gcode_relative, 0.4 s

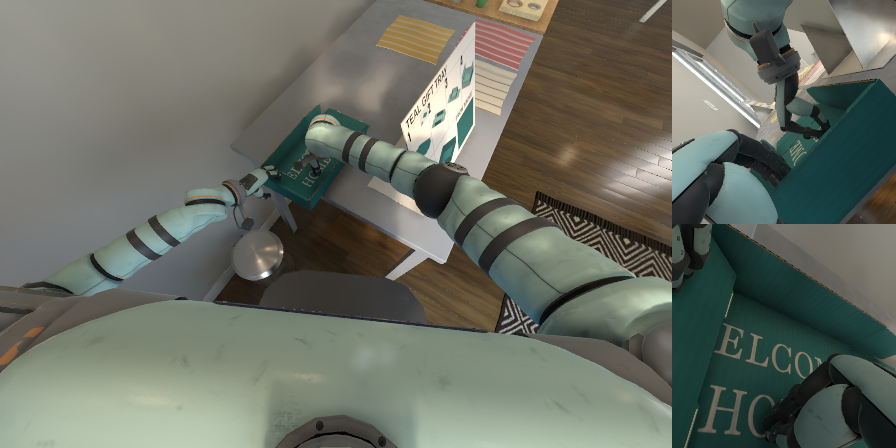R 507 114 812, -20 -12 -97, 83 51 -23, 0, tips 10 34 103, 17 36 103, 4 39 103. L 419 224 853, 36 -19 -91, -81 42 -41, 45, tips 13 -9 104, 18 -67 105, 4 -67 106. Base. Head 6 63. Camera 90 7 1400, 39 4 -92, 10 -100 -1

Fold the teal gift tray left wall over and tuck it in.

T1 G91 G1 X-0.4 Y0.0 Z0.3 A0.0 B0.0 C0.0 S0.4
T1 M100 (thumb) 2.4 9.6 -6.8
T1 M100 (index) -0.9 -8.0 -3.9
T1 M100 (middle) 0.0 -3.9 -2.0
T2 G91 G1 X1.1 Y-0.5 Z1.4 A1.5 B2.8 C-0.1 S27.3
T2 M100 (thumb) 0.4 -6.3 0.2
T2 M100 (index) -0.4 -6.0 0.1
T2 M100 (middle) -0.9 -10.0 2.0
